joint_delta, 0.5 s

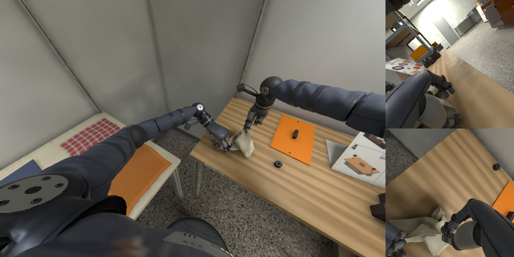R joints 98 18 -111 70 98 -72 58, 594 -77 108, -50 7 -86, 86 -11 -51, 0, tips 14 37 125, 23 47 125, 7 50 126, -10 43 56, -22 42 51. L joints 53 24 -61 69 115 -76 -84, 501 14 26, -15 -36 -92, 35 85 -39, 36, tips 15 -21 124, 24 -72 125, 6 -72 125, -10 -40 66, -21 -39 59. Torso joints 713. Base. Head 20 49. Camera 124 27 572, 62 23 -75, 34 -94 0

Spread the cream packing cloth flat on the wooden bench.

R521540484502419612397500t502517494i498495498m499493496r500500500l501499501 L498500500500499504501499t500500500i500500500m500500500r500500499l500500500 T501 B500500500
